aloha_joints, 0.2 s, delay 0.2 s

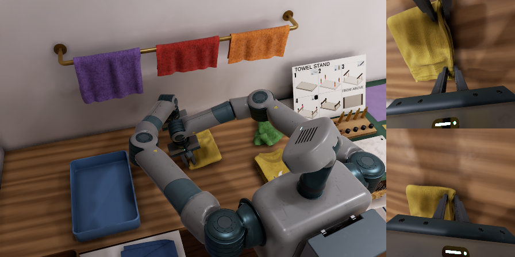R joints 87 -8 -107 70 -92 85 -91, 605 103 818, 5 -22 -97, 18 96 -21, 23. L joints 84 16 -101 57 103 -69 28, 753 80 817, -2 -21 -98, 18 96 -21, 22. Torso joints 687. Base. Camera -296 503 2099, 62 -29 -73, -42 -91 0
[1.467, 0.279, -1.766, 0.996, 1.793, -1.206, 0.486, 0.17, 1.516, -0.139, -1.875, 1.218, -1.614, 1.480, -1.593, 0.18, 0.687, 0.000, 0.000, 0.000]

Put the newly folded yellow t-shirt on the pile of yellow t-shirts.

[1.463, 0.268, -1.765, 0.980, 1.795, -1.213, 0.481, 0.08, 1.513, -0.138, -1.878, 1.218, -1.615, 1.480, -1.594, 0.08, 0.686, 0.000, 0.000, 0.000]
